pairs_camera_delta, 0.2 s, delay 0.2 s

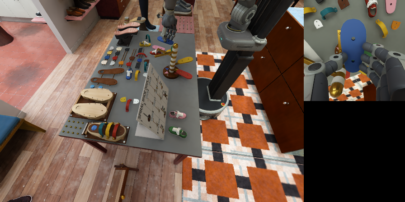R 123 -510 1017, 1 54 84, 63 -66 42, 32, tips 0 -29 176, 30 28 179, 0 26 178, -30 25 178. Base. Camera 858, -1 -55 -84

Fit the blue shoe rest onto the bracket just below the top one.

position x=-25 y=+51 z=+16 rotation rx=-0.4 ry=+0.8 rz=+0.6 grip=-15 thumb thumb_x=+0 thumb_y=+16 thumb_z=-5 index index_x=+0 index_y=-10 index_z=-3 middle middle_x=+0 middle_y=-7 middle_z=-2 ring ring_x=+0 ring_y=-7 ring_z=-2 | base forward=+0 left=+0 turn_left=+0.0
